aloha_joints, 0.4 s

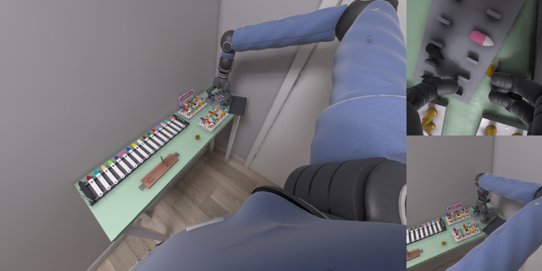R joints 114 55 -125 99 -67 11 -85, 781 -446 13, 7 8 -99, -79 -61 -11, 46, tips 0 -35 158, 15 34 161, -15 34 160. Torso joints 601. Base. Camera 126 -40 572, 58 -27 -77, -42 -91 0
[1.993, 0.965, -2.190, 1.735, -1.164, 0.191, -1.485, 0.30, 0.000, -0.035, 0.158, 0.015, 0.034, 0.161, -0.015, 0.034, 0.160, 0.601, 0.000, 0.000, 0.000]

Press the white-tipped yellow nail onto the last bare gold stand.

[1.991, 0.954, -2.186, 1.718, -1.165, 0.198, -1.490, 0.30, 0.000, -0.035, 0.158, 0.015, 0.034, 0.160, -0.015, 0.034, 0.159, 0.601, 0.000, 0.000, 0.000]
